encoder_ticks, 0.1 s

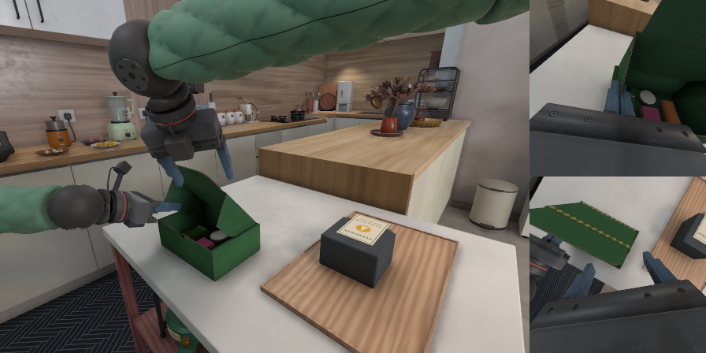R joints 114 19 -99 115 80 -80 77, 670 125 226, 48 4 -87, 33 -93 14, 85. L joints 67 72 -77 128 15 -40 70, 763 290 97, 89 -31 -33, -33 -95 0, 1. Torso joints 450. Base. Camera 305 -138 364, 89 34 -31, 36 -93 -1
3343,2261,926,3360,2963,1132,2918,85,2807,2862,1168,3506,2221,1595,2847,1,450,0,0,2048

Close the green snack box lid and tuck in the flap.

3329,2272,961,3294,3067,1140,2687,85,2808,2862,1167,3506,2226,1595,2846,0,449,0,0,2048
